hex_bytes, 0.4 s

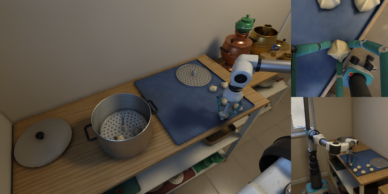R 394 768 587, 5 100 4, 45 1 -89, 41, tips 0 -27 199, 23 13 199, -23 13 199. Base. Camera 799, -3 72 69, 100 4 0

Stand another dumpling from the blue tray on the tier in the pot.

5F27034DB94F7C9751DAA800800800800800800800800800800800800
